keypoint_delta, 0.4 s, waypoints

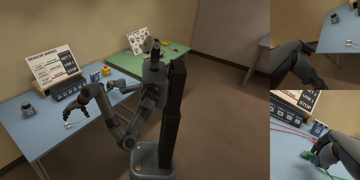R -243 1021 1373, -31 93 17, -52 -32 80, 6, tips 16 37 123, 25 61 125, 6 58 124, -13 42 57. L -333 749 753, 0 100 0, 100 0 -5, 96, tips 17 13 122, 29 -106 123, 6 -107 125, -18 -107 121. Base. Camera 1091, 0 60 80, 100 0 0

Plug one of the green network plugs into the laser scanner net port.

R500494500497498505503502495t504526488i499484494m500486493r500500500 L500500500 B500500500
